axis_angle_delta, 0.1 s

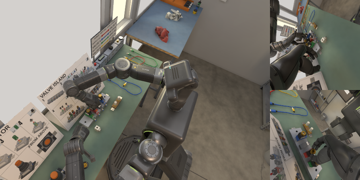R 439 23 102, 1 1 -100, -84 -54 -1, 22, tips 15 29 124, 23 66 125, 7 65 125, -10 40 66, -21 39 59. L 381 236 109, 42 2 -91, 0 100 2, 29, tips 15 -25 125, 24 -69 125, 6 -69 125, -10 -40 66, -21 -39 59. Base. Camera 92 487 1065, 14 -59 -79, -89 -43 17

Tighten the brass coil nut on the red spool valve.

right position: 0.1 0.0 0.0; rotation: -0.60 -0.66 -0.44 0.4; gripper: 2.2; thumb: 0.0 0.0 0.0; middle: 0.0 0.0 0.0; ring: 0.0 0.1 -0.1; little: 0.0 0.0 0.0
left position: 0.0 0.0 0.0; rotation: -0.01 -0.95 0.31 0.1; gripper: 2.9; thumb: 0.0 0.0 0.0; index: 0.0 0.0 0.0; middle: 0.0 0.1 0.0; ring: 0.0 0.0 0.0; little: 0.0 0.0 -0.1
base: 0.0 0.0 0.0
